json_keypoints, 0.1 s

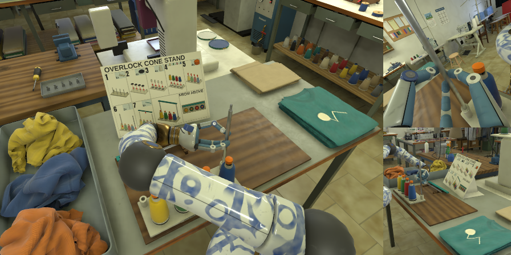R 424 -68 179, -58 -81 -2, -45 34 -83, 22, tips 0 -24 147, 7 5 146, -23 9 147. Base. Camera 28 261 732, 63 -33 -70, -47 -88 -1
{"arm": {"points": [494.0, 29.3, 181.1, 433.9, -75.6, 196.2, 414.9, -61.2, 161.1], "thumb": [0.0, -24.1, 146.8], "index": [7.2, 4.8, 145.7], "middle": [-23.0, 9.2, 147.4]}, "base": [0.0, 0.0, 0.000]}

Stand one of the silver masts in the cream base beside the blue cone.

{"arm": {"points": [494.1, 29.5, 171.0, 430.7, -73.0, 179.8, 418.3, -63.5, 156.9], "thumb": [0.0, -22.1, 146.1], "index": [-2.5, -2.0, 139.2], "middle": [-19.8, 11.1, 146.3]}, "base": [0.0, -0.1, 0.000]}
